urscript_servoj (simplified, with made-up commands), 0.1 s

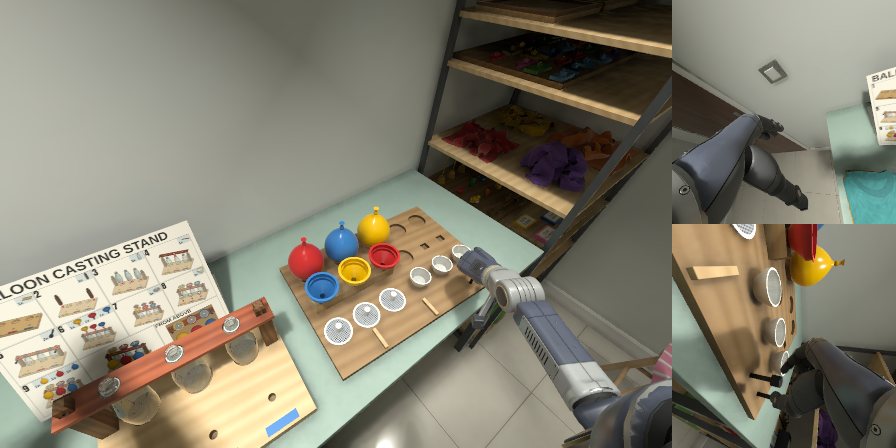R joints 83 39 -86 74 32 -25 -50, 552 -465 876, 39 -59 -71, 83 55 0, 19, tips 15 23 124, 15 70 125, 6 44 74, -10 40 66, -21 39 60. L joints 50 95 64 84 -54 -107 -68, 162 683 1245, 0 0 -100, -60 -80 0, 96, tips 15 12 123, 21 -106 124, 4 -106 125, -13 -107 122, -28 -104 102. Torso joints 683. Base. Camera 114 -10 1547, 71 -9 -70, -13 -99 0
right: servoj([1.4464, 0.6799, -1.5029, 1.2999, 0.5600, -0.4382, -0.8711])
right: rq_move(206)
right: set_thumb([0.015, 0.023, 0.124])
right: set_index([0.015, 0.070, 0.125])
right: set_middle([0.006, 0.044, 0.074])
right: set_ring([-0.010, 0.040, 0.066])
right: set_little([-0.021, 0.039, 0.060])
left: servoj([0.8740, 1.6583, 1.1175, 1.4657, -0.9459, -1.8646, -1.1877])
left: rq_move(0)
left: set_thumb([0.015, 0.012, 0.123])
left: set_index([0.021, -0.106, 0.124])
left: set_middle([0.004, -0.106, 0.125])
left: set_ring([-0.013, -0.107, 0.122])
left: set_little([-0.028, -0.104, 0.102])
set_torso([0.683])
set_base([0.000, 0.000, 0.0000])

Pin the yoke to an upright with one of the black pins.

right: servoj([1.4436, 0.6748, -1.5061, 1.2853, 0.5595, -0.4225, -0.8757])
right: rq_move(205)
right: set_middle([0.006, 0.044, 0.073])
set_base([0.000, 0.000, -0.0004])
